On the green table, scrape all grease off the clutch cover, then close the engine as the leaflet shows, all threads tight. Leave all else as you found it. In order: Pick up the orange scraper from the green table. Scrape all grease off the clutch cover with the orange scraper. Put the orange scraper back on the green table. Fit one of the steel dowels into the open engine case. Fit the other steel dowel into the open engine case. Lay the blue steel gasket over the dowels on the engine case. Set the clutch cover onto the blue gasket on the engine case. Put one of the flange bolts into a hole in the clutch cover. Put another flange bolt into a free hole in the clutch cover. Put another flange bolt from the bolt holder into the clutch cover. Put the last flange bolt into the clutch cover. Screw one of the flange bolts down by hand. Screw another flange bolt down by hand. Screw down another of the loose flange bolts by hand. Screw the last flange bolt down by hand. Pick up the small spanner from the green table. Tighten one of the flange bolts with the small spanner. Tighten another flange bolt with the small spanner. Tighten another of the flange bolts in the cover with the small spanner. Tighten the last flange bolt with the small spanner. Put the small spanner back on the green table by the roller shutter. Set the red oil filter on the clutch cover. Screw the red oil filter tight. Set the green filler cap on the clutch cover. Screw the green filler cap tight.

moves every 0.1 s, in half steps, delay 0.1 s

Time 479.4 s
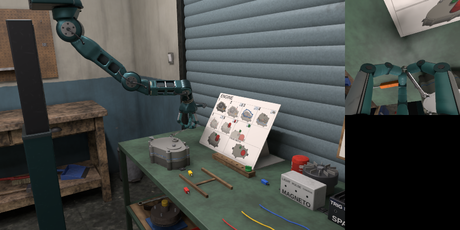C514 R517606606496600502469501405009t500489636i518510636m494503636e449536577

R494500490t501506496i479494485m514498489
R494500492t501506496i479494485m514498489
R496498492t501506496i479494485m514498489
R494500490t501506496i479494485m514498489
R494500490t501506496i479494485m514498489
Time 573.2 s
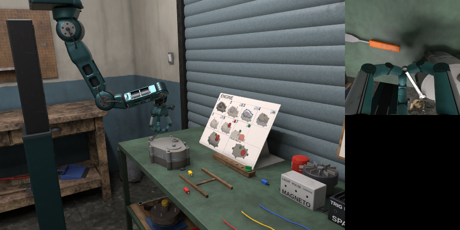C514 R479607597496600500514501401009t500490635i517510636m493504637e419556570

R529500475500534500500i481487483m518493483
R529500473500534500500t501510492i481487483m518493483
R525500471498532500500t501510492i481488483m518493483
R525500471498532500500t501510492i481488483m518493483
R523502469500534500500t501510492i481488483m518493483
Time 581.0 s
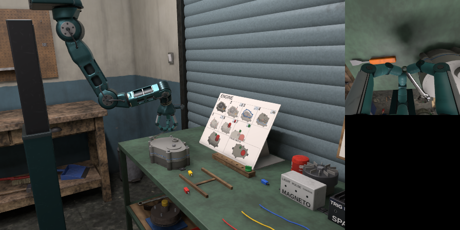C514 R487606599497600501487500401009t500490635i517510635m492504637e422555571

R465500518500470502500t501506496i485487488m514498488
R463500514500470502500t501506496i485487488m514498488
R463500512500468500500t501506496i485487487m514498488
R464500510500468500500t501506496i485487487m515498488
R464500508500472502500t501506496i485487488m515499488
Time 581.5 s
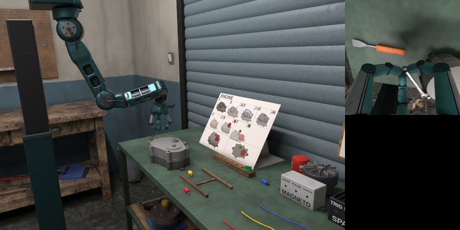C514 R477606603497600500517500401009t500490635i517510636m492504637e418556572

R478500505500482502500t501506496i485487488m515499488
R492500502t501506496i485487488m515499488
Rt501506496i485487488m515499488
Rt501506496i485487488m515499488
Rt501506496i485487488m515499488
Rt501506496i485487488m515499488
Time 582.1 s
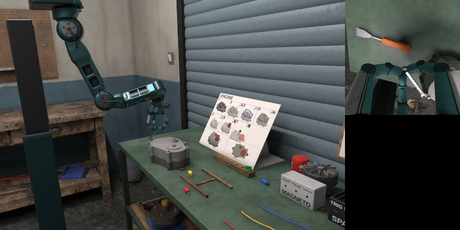C514 R473606604496600499527501404009t500490635i517510636m492504637e417556573

Rt501506496i485487488m515499488
Rt501506496i485487488m515499488
R502500498500502500500t501506496i485487488m515499488
R510500496500508500500t501506496i486487488m515499488
R516500491500512500500t501506496i486487488m515499488
R512500493t501506496i486487488m515499488
Rt501506496i486487488m515499488
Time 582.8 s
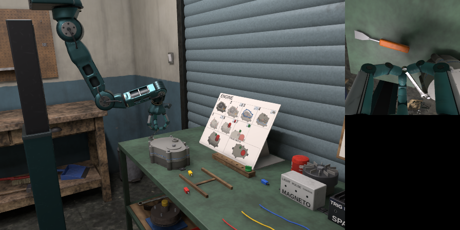C514 R475606603496600500523501403009t500490635i517510636m492504637e418556572

R502498500500502498500t501506496i486487488m515499488
R500498500t501506496i486487488m515499488
R498500500500500500500t501506496i486487488m515499488
Rt501506496i486487488m515499488
R500500498t501506496i486487488m515499488
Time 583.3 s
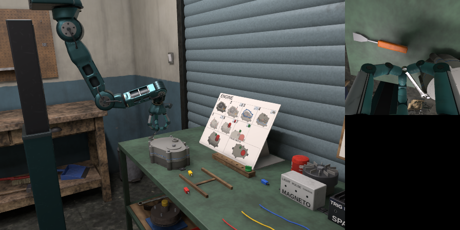C514 R476606603496600500521501402009t500490635i517510636m492504637e417556572

R500502496t501506496i486487488m515499488
R500502492500498500500t501506496i486487488m515499488
R500500490t501506496i486487488m515499488
R500498490t501506496i486487488m515499488
R500500490t501506496i486487488m515499488
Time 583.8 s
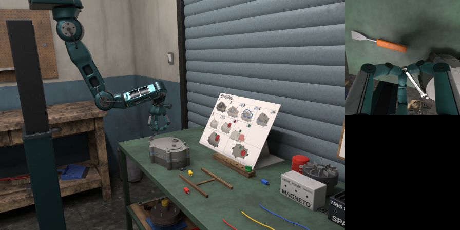C514 R476606601496600500522501402009t500490635i517510636m492504637e417556572

R500500490t501506496i486487488m515499488
R500500490t501506496i486487488m515499488
R499500488t501506496i486487488m515499488
R499500488t501506496i486487488m515499488
R500500492t501506496i486487488m515499488
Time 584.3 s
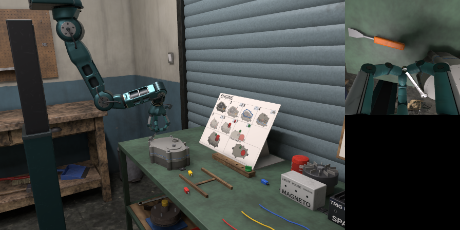C514 R476606599496600500522501402009t500490635i517510636m492504637e417556571

R500500494t501507495i485486487m515498487
Rt501509494i483485485m517497485
Rt501510493i482485483m519496483
R498500494t501511492i481484482m519496482
Rt501511492i482485484m519496482
Rt501511492i483485485m519496482
R504502494t501511492i483485485m519496482
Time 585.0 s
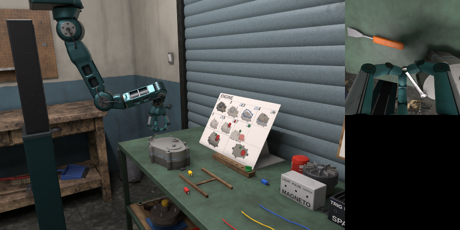C514 R476606598496600500522501402009t500490635i517510636m493504637e417556571

R512504491498502502500t501511492i482485484m519496482
R521504489498514500500t501511492i482485484m519496482
R529504485498528500500t501511492i483485485m519496483
R533504480500532500500t501510492i483485485m519496483
R533502478500532500500t501510492i483485484m519496483
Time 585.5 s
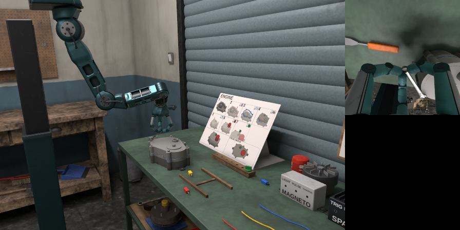C514 R481607597496600500508500400009t500490635i517510636m493504637e419556570

R531500476500532500500t501510492i483485484m519496483
R529500475500534498500t501510492i483485484m519496483
R527500475500534498500t501510493i483485485m519496484
R525500473498532500500t501510492i483485484m519496483
R525500471498532500500t501510492i483485484m519496483
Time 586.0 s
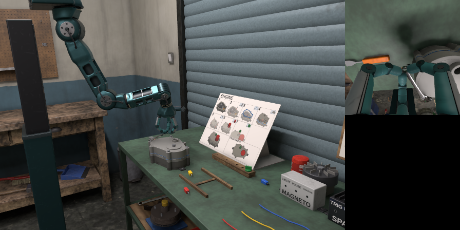C514 R489607591496600502477501403009t500490635i517510636m493504637e421555569

R523500469500532500500t501510492i483485484m519496483
R521500469500532500500t501510493i483485485m519496484
R518500467500534498500t501510493i483485485m519496484
R516500465498534498500t501510492i483485484m519497483
R514500465498532500500t501510493i483485484m519497484
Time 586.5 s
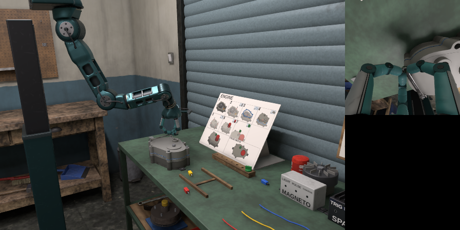C514 R495607584497600503448501415009t500490635i517510636m493504637e422555567

R512500465500532500500t501510492i483485484m519497484
R508500466500530500500t501510492i483485484m519497484
R505500478500518500500t501510492i483485484m519497484
Rt501510492i483485484m518497484
R498500496498500500500t501510492i483485484m518497484
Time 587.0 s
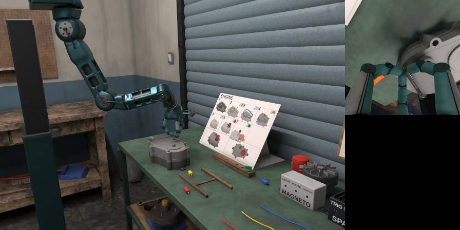C514 R498607577497600504429501429009t500490635i517510636m493504637e421555565

Rt501510492i483485484m518497484
Rt501510492i483485484m518497484
Rt501510492i483485484m518497484
Rt501510493i483485484m518497485
Rt501510493i483485484m518497485
Rt501510493i483485484m518497485
R494500504500496500500t501510493i483484484m518497485
R490498510500494500500t501510493i483484484m518497485
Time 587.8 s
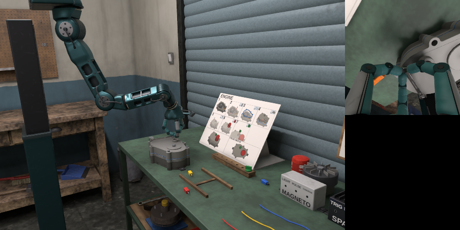C514 R498607577497600503429500430009t500490635i517510636m493504637e421555565

R495498512500494500500t501510493i483484484m518497485
R503500512t501510493i482484484m518497485
R513498511t501510493i483484483m518498485
R517496511t501509494i484485485m517498486
R517496511t501510493i484485485m518498485
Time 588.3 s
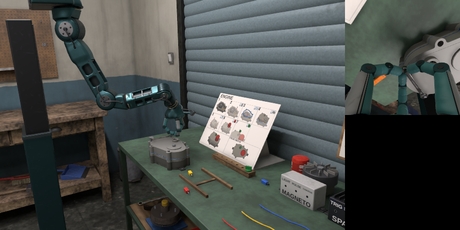C514 R499606580497600503431500427009t500490635i517510636m493504637e423554566

R515494511500498500500t501510493i483484484m518498485
R499496522500484500500t501510493i483484483m518498485
R482498539500466500500t501510493i483484484m518498485
R470498548500456500500t501510493i484484484m518498485
R466498548500454500500t501510493i484484484m518498485
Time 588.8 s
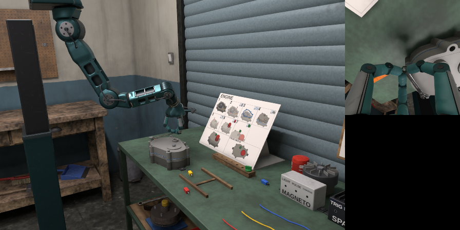C514 R499605587497600502444500417009t500490635i517510636m493504637e425553568

R464500544500456500500t501510493i483484484m518498485
R460500540502456500500t501510493i483484484m518498485
R456500536502454502500t501510493i483484484m518498485
R454500532500454502500t501510493i484484484m518498485
R451500528500454500500t501510492i483484483m519498484
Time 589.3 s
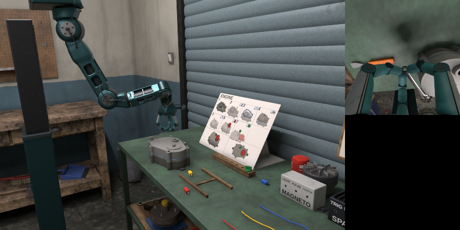C514 R488605598497600501484501401009t500490635i517510636m493504637e422554571

R449500525500454500500t501510492i483484483m519498484
R445500521500456502500t501510493i483484484m519498485
R447500515500458502500t501510493i483484484m519498485
R464500508500470502500t501510493i483484484m519498485
R486500503t501510493i483484484m519498485
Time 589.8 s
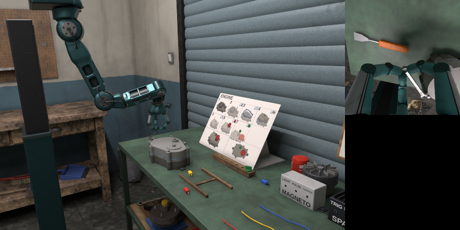C514 R474606603497600500524500403009t500490635i517510636m493504637e417556572

Rt501510493i483484484m519498485
Rt501510493i483484484m519498485
Rt501510493i483484484m519498485
Rt501510493i483484484m519498485
Rt501510493i483484484m519498485
Rt501510493i483484484m519498485
Rt501510493i483484484m519498485
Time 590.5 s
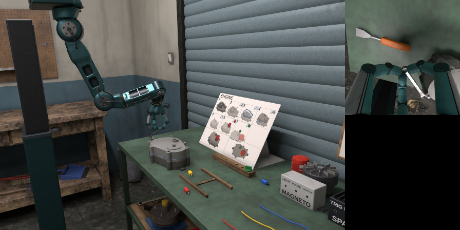C514 R473605603496600500526501404009t500490635i517510636m493504637e416557572

R504500498t501510493i483484484m519498485
R508502496500504500500t501510493i483484484m519498485
R510502496500506500500t501510493i483484484m519498485
R510502494502506500500t501510493i483484484m519498485
R508502492t501510493i483484484m519498485
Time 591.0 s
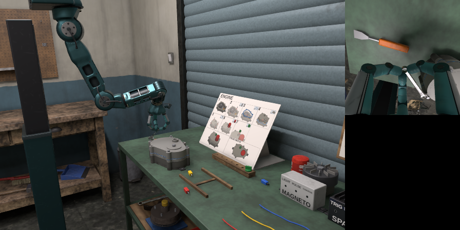C514 R475606603496600500524501403009t500490635i517510636m493504637e417556572

R504502492t501510493i483484484m519498485
R500500492t501510493i483484484m519498485
R500500490t501510493i483484484m519499485
R499500488t501510493i483484484m519499485
R499500488t501510493i483484484m519499485
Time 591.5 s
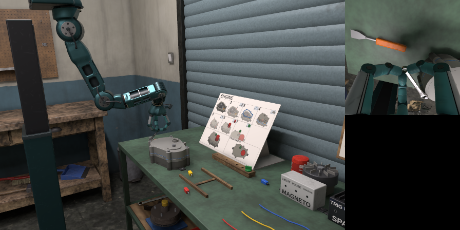C514 R476606600496600501523502403009t500490635i517510636m493504637e417556571

R500498490t501510493i483484484m519499485
R500498490t501510493i483484484m519499485
R500500490t501510493i483483484m519499485
Rt501510493i483483484m519499485
R500500494t501510493i483483484m519499485
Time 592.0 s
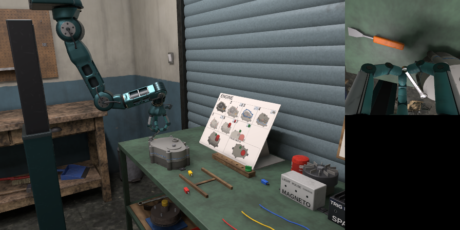C514 R476606598496600501523502403009t500490635i517510636m493504637e417556571

R500500494t501510493i483484484m519499485
Rt501510493i483484484m519499485
Rt501510493i483483484m519499485
Rt501510493i483483484m519499485
Rt501510493i483483484m519499485
Rt501510493i483483484m519499485
R504502494t501510493i483483484m519499485
R512502493498502500500t501510493i483483484m519499485
R521504489498512500500t501510492i483483483m519499485
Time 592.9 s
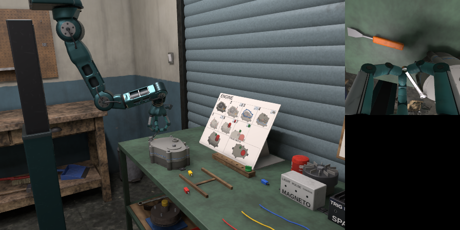C514 R476606598496600501522502403009t500490635i517510636m493504637e417556571

R529504487500524500500t501510493i484483484m519499485
R533502482500532500500t501510493i485484485m518499485
R533500480500532500500t501510493i485484485m518499486
R531500478500532500500t501510492i484484484m518499485
R531500476500534498500t501510492i484483484m518499485
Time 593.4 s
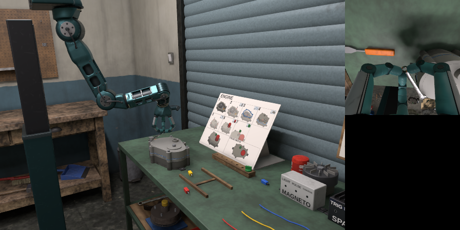C514 R485607594496600502494501400009t500490635i517510636m493504637e421555569

R529500475500532498500t501510492i484484484m518499485
R527500473500532498500t501510493i484484485m518499486
R525500471500532500500t501510493i485484485m518499486
R525500469500532500500t501510493i485484485m518499486
R522500467498532500500t501510492i484483484m518499485
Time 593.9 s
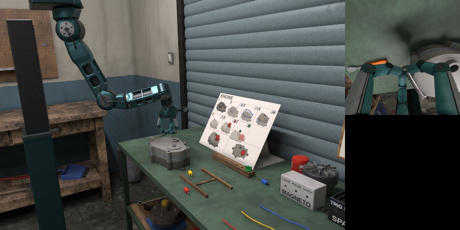C514 R492607588497600503464502407009t500490635i517510636m493504637e422555567

R518500467498532498500t501510493i485483485m518499486
R516500467500532498500t501510493i485483485m518499486
R516502465500532500500t501510493i485483485m518499486
R514502463500532500500t501510492i484483484m518499486
R510500465500532500500t501510492i484483484m518499486
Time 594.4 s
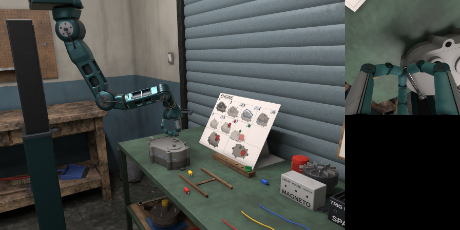C514 R497607580498600504437502423009t500490635i517510636m493504637e421555566

R505500476498520500500t501510492i485483484m518499486
R502500490t501510492i485483484m518499486
Rt501510492i484483484m518500486
Rt501510492i485483484m518500486
Rt501510492i485483484m518500486
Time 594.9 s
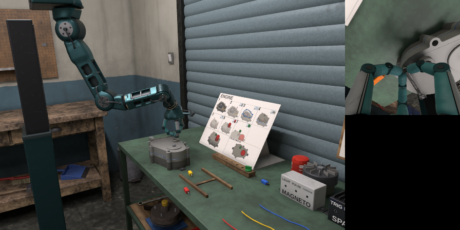C514 R498607577498600503430501429009t500490635i517510636m493504637e421555565

R494498502500496498500t501510492i485483484m518500486
R492496508t501510492i485483484m518500486
R497498512502496500500t501510492i484483483m518500486
R505500512t501510492i483483482m518500486
R513498511500498500500t501510493i483482482m518499486
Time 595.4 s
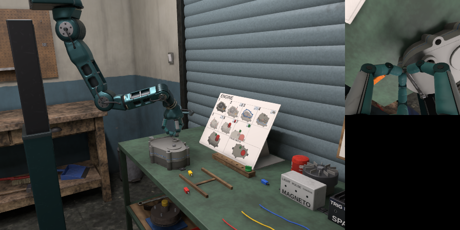C514 R498606579499600504431502428009t500490635i517510636m492504637e420555566

R517496511t501510493i484483483m518499486
R517496511t501508494i488485487m515500489
R513494511500498500500t501507495i489486489m514500491
R497494524500482500500t501507495i487485487m514500491
R480498539500464500500t501507495i486485486m514500490
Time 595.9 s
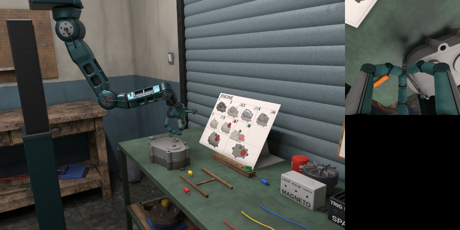C514 R501605583499600503435502424009t500490635i517510636m492504637e424554567

R470500548500456500500t501507495i486485486m514500490
R466500548500454500500t501507495i486485486m514500490
R464500544500454500500t501507495i486485486m514500490
R460500540500454502500t501507495i486485486m514500490
R456500534500456502500t501507495i486485486m514500490
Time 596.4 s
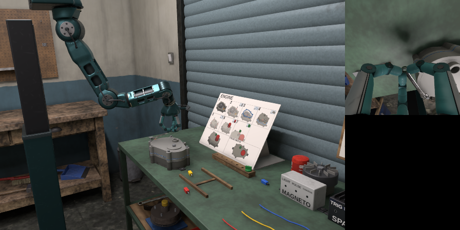C514 R493605594498600502469502405009t500490635i517510636m492504637e423554569

R454500532502456502500t501507495i486485486m514500490
R451500528500454500500t501507495i486485486m514500490
R449500525500454500500t501507495i486485486m514500490
R447500519500454502500t501507495i486485486m514500490
R449500515500458502500t501507495i486485486m514500490
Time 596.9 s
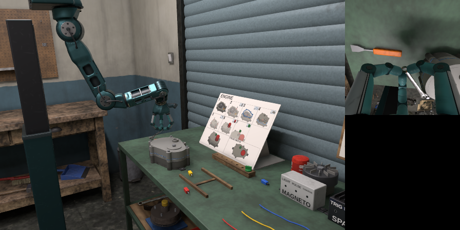C514 R480605602498600501511501401009t500490635i517510636m492504637e419556572

R466500508500472502500i485484486m515500490
Rt501507495i486485486m514500490
R500500500t501507495i486485486m514500490
R500500500t501507495i486485486m514500490
Rt501507495i486485486m514500490
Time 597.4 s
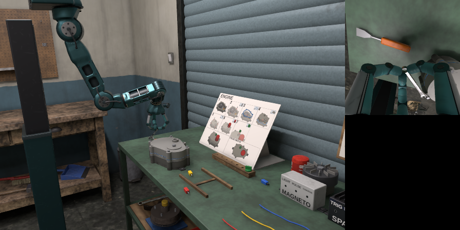C514 R474605603497600501527502404009t500490635i517510636m492504637e416557572

Rt501507495i486485486m514500490
Rt501507495i486485486m514500490
Rt501507495i486485486m514500490
Rt501507495i486485486m514500490
R502502498t501507495i486485486m514500490
R502504498498498500500t501507495i486485486m514500490
R502504494t501507495i486485486m514500490
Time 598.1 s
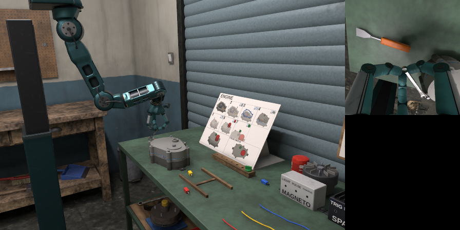C514 R474606603496600500528501404009t500490635i517510636m492504637e417556572

R500502492t501507495i486485486m514500490
R500500490i486485486m514500490
R499498488i486485486m514500490
R499500488i486485486m514500490
R502500490i486485486m514500490
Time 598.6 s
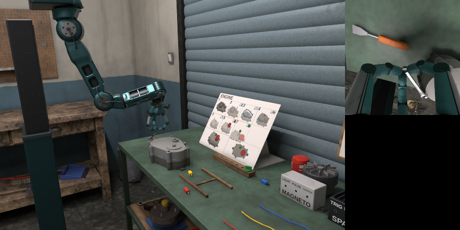C514 R474606600496600500528501404009t500490635i517510636m492504637e416557571

R502500490i486485486m514500490
R502500490i486485486m514500490
R500500492t501507495i485484486m515499489
Rt501509494i484484484m516498487
R500500496t501510492i482483482m518497485
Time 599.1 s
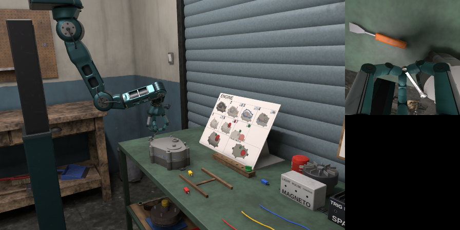C514 R474606599496600500528501404009t500490635i517510636m492504637e416557571

Rt501511492i482483482m519497484
Rt501511492i483483483m519497484
Rt501511492i484484484m519497484
Rt501511492i484484484m519497484
R504500496t501511492i483483483m519497484
R512502495498502500500t501511492i483483483m519497484
R522502493498512500500t501511492i484483483m519497484
R531504488500526500500t501511492i485484485m519497485
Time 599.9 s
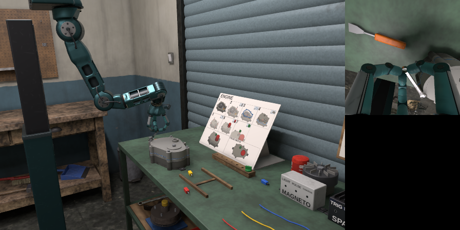C514 R475606598496600500527501404009t500490635i517510636m492504637e417556571

R537502484500534500500t501511492i485484485m518497485
R539500482500534500500i485484485m518497485
R537500478500534498500t501511492i484483484m518497485
R535500476500534498500t501511492i485484485m518497485
R533500474500534498500t501511492i485484485m518497485
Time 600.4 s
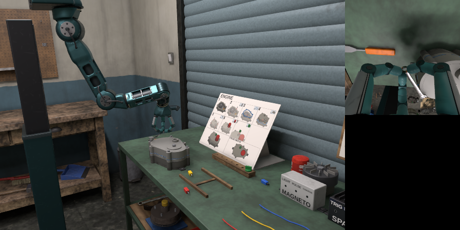C514 R484607595496600501498501400009t500490635i517510636m492504637e420555570

R533500472500534498500t501511492i485484484m518497485
R531498470500534498500t501511492i484483484m518497485
R529498469500536498500t501511492i484484484m518497485
R526500467500536498500t501511492i484484484m518497485
R524500465500534500500t501511492i484483483m518497485
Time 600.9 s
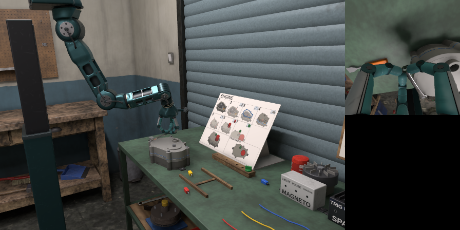C514 R491607589497600502465501406009t500490635i517510636m492504637e421555568

R522500463498534500500t501511492i483483483m518497485
R520500461498536498500t501511492i484483483m518498485
R516500459500536498500t501511492i484484484m518498485
R514500459500532498500t501511492i484483483m518498485
R509500472498522500500t501510493i483483483m518498486
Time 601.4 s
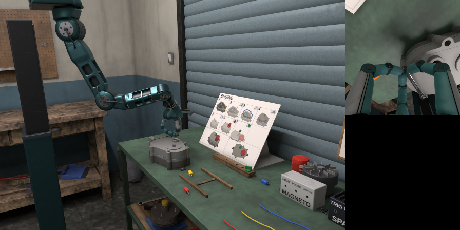C514 R497607580498600504437501423009t500490635i517510636m492504637e421555566

Rt501511493i484483484m518498486
Rt501510492i484483483m518498485
Rt501510493i483483483m518498486
R500500494500498498500t501510492i483483482m518498485
R496498498500494498500t501510493i483483483m518498486
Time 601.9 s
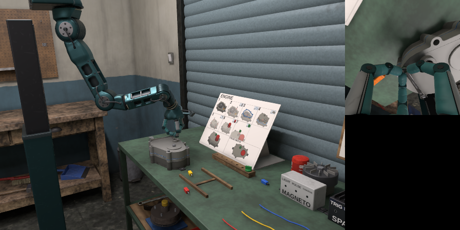C514 R498607578498600503429501429009t500490635i517510636m492504637e421555565

R494494504500492500500t501510493i484483484m518498486
R500496508500494500500t501510493i484483484m518498486
R508498510t501510492i484483483m518498485
R515498511t501510492i484483483m518498485
R521496513t501510493i484483483m518498486
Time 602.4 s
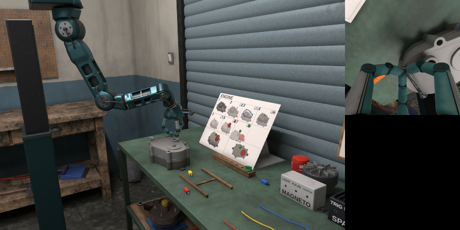C514 R498606579498600503432501427009t500490635i517510636m492504637e421555566

R521494513500498500500t501510493i484483483m518498486
R515494513500496500500t501510493i484483484m518498486
R497496524500482500500t501509494i485484485m517499487
R480498539500466500500t501507495i488486488m514500490
R470498546500456500500t501507496i488485488m514500491
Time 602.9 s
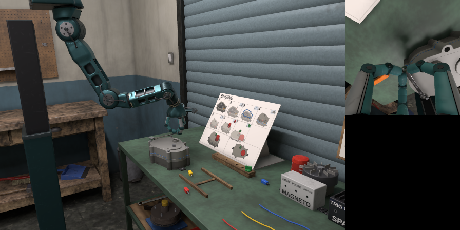C514 R500605584498600503439501421009t500490635i517510636m492504637e425553567

R466498546500454500500i486485486m514500490
R462500544500454500500i486485486m514500490
R460502542500454502500t501507495i486485486m514500490
R456500536500454502500t501507495i486485486m514500490
R452500532500454502500t501507495i486485486m514500490
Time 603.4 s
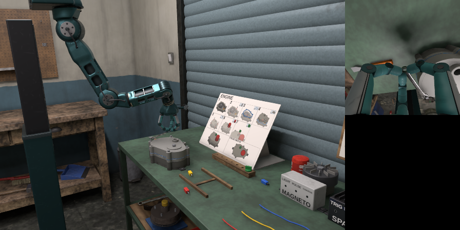C514 R491605596497600502478501402009t500490635i517510636m492504637e423554570

R449500527500456500500t501507495i486485486m514500490
R447500523500456500500t501507495i486485486m514500490
R445500519500454502500t501507495i486485486m514500490
R449500515500456502500t501507495i485484485m515499489
R466500508500472502500t501507495i486485486m514500490
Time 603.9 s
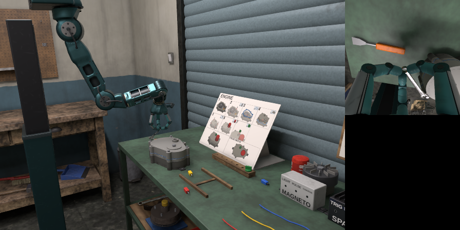C514 R476605603497600500521501402009t500490635i517510636m492504637e418556572

Rt501507495i487485486m514500490
Rt501507495i486485486m514500490
Rt501507495i486485486m514500490
Rt501507495i486485486m514500490
Rt501507495i487485487m514500490
Rt501507495i487485487m514500490
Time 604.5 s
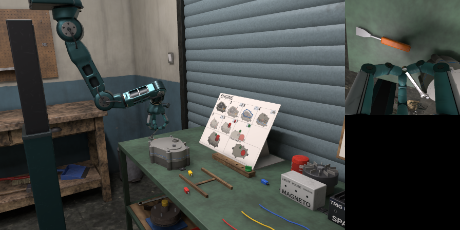C514 R474605603496600500528501404009t500490635i517510636m492504637e417556572

Rt501507495i486485486m514500490
Rt501507495i486485486m514500490
R502502500500502500500t501507495i486485486m514500490
R506506498500504500500t501507495i487485487m514500490
R504504494t501507495i487485487m514500490
R502502492t501507495i486485486m514500490
R500500490t501507495i486485486m514500490
